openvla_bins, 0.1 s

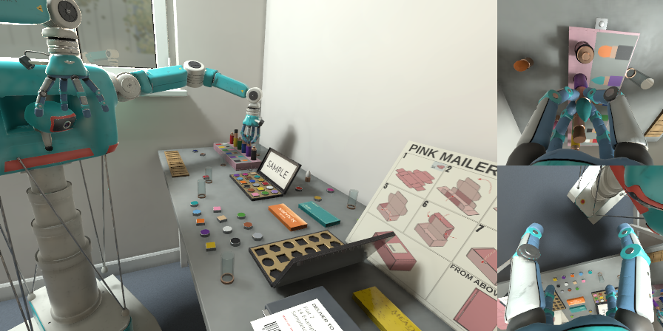R -434 -139 641, -4 94 33, 63 -23 74, 126, tips 0 -73 123, 72 0 123, 0 72 123, -72 0 123. L 7 -119 1232, -10 93 34, -31 30 -90, 13, tips 0 16 122, 11 0 122, 0 -11 121, -17 0 123. Base. Camera 402, 4 -94 -33

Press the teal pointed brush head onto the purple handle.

128 128 128 128 128 128 255 128 128 128 128 128 128 128 128 128 128 128 128 129 128 128 128 128 128 0 128 128 128 128 128 128 128 128 128 128 128 128 128 128 128
